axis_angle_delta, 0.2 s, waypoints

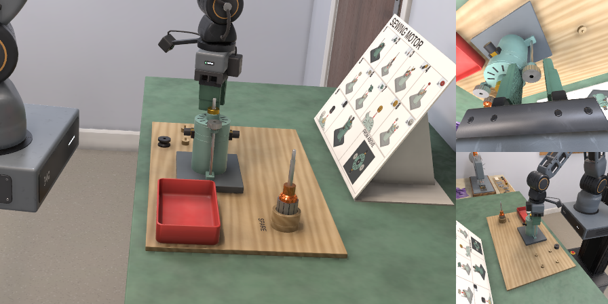R 441 143 942, 0 0 -100, 16 99 0, 33. Base. Camera 505 -1205 1409, -2 92 -39, 99 5 8

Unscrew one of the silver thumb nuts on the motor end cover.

rotation: 0.00 0.00 -1.00 26.4; gripper: 4.0
base: 0.0 0.0 0.0
